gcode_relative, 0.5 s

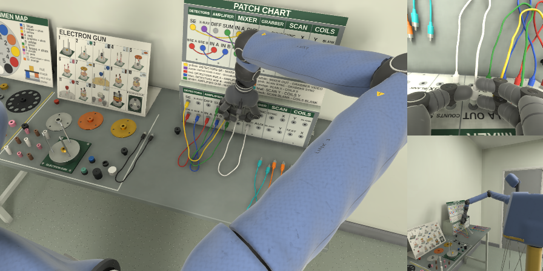R 865 -184 977, 16 8 -98, -4 100 8, 5, tips 0 -15 159, 15 10 160, -15 13 160. Base. Camera 24 -310 1843, 63 19 -75, 29 -96 0

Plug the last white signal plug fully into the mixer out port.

G91 G1 X12.6 Y0.1 Z2.7 A0.0 B0.0 C0.0 S0.0
